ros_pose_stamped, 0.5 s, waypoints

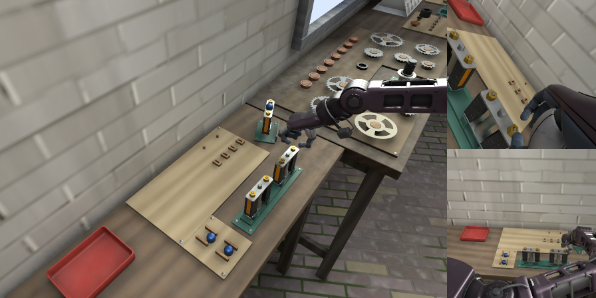R 580 -274 973, 6 4 -100, 85 52 7, 10, tips 14 23 91, 15 55 92, 5 36 62, -9 34 55, -18 32 50. Base. Camera 263 254 1536, 53 -47 -70, -66 -75 1
pose: {position: {x: 0.5801, y: -0.2741, z: 0.9726}, orientation: {x: 0.488, y: 0.872, z: 0.029, w: 0.016}}
gripper: {position: 0.0103}
thumb: {thumb_x: 0.0139, thumb_y: 0.0228, thumb_z: 0.0907}
index: {index_x: 0.0146, index_y: 0.0553, index_z: 0.0921}
middle: {middle_x: 0.0054, middle_y: 0.0362, middle_z: 0.0622}
ring: {ring_x: -0.0085, ring_y: 0.0341, ring_z: 0.0551}
little: {little_x: -0.0181, little_y: 0.0323, little_z: 0.0497}
base: {forward: 0.0000, left: 0.0000, turn_left: 0.000}

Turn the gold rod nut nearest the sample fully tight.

pose: {position: {x: 0.5806, y: -0.2735, z: 0.9583}, orientation: {x: 0.481, y: 0.876, z: 0.026, w: 0.014}}
gripper: {position: 0.0073}
thumb: {thumb_x: 0.0150, thumb_y: 0.0262, thumb_z: 0.0895}
index: {index_x: 0.0151, index_y: 0.0528, index_z: 0.0911}
middle: {middle_x: 0.0054, middle_y: 0.0363, middle_z: 0.0617}
ring: {ring_x: -0.0085, ring_y: 0.0342, ring_z: 0.0545}
little: {little_x: -0.0175, little_y: 0.0321, little_z: 0.0490}
